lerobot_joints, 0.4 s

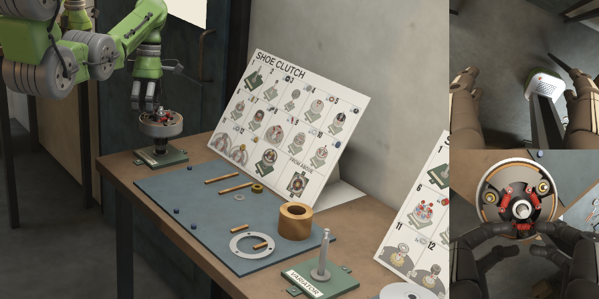R joints -36 14 57 29 118 147 -73, 468 69 124, -14 -16 -98, -64 -74 21, 28, tips 19 -23 130, 18 22 131, -18 15 128, -18 -15 128. L joints 34 -10 76 48 62 -151 139, 441 438 168, 0 0 -100, 34 -94 0, 126, tips 18 74 147, 18 -74 147, -18 -74 147, -18 74 147. Torso joints 797. Base. Camera -272 -1279 762, 54 73 -43, 82 -57 5
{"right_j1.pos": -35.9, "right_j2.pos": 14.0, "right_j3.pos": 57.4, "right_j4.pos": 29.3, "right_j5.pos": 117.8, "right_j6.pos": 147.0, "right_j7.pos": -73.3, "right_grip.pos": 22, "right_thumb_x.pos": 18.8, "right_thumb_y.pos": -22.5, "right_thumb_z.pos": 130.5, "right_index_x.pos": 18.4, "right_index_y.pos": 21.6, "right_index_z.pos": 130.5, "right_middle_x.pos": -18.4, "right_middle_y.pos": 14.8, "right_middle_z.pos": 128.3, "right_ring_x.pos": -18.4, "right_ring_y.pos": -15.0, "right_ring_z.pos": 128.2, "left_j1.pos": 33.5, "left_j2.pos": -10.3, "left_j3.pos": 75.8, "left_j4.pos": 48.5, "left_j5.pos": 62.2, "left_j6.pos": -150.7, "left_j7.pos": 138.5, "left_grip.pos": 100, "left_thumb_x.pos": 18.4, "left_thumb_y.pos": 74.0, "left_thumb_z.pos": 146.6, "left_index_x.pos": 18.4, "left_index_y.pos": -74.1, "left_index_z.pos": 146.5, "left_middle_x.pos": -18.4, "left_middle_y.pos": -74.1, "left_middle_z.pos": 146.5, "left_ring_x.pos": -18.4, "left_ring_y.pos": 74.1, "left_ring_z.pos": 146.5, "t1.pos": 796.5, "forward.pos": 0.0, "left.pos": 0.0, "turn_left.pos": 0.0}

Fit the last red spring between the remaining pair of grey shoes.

{"right_j1.pos": -35.7, "right_j2.pos": 13.9, "right_j3.pos": 57.1, "right_j4.pos": 29.4, "right_j5.pos": 118.5, "right_j6.pos": 146.3, "right_j7.pos": -74.4, "right_grip.pos": 11, "right_thumb_x.pos": 18.7, "right_thumb_y.pos": -18.8, "right_thumb_z.pos": 128.4, "right_index_x.pos": 18.4, "right_index_y.pos": 16.4, "right_index_z.pos": 127.8, "right_middle_x.pos": -18.4, "right_middle_y.pos": 14.6, "right_middle_z.pos": 128.2, "right_ring_x.pos": -18.4, "right_ring_y.pos": -14.8, "right_ring_z.pos": 128.1, "left_j1.pos": 33.5, "left_j2.pos": -10.3, "left_j3.pos": 75.7, "left_j4.pos": 48.5, "left_j5.pos": 62.2, "left_j6.pos": -150.7, "left_j7.pos": 138.5, "left_grip.pos": 100, "left_thumb_x.pos": 18.4, "left_thumb_y.pos": 74.0, "left_thumb_z.pos": 146.6, "left_index_x.pos": 18.4, "left_index_y.pos": -74.1, "left_index_z.pos": 146.5, "left_middle_x.pos": -18.4, "left_middle_y.pos": -74.1, "left_middle_z.pos": 146.5, "left_ring_x.pos": -18.4, "left_ring_y.pos": 74.1, "left_ring_z.pos": 146.5, "t1.pos": 796.5, "forward.pos": 0.0, "left.pos": 0.0, "turn_left.pos": 0.0}
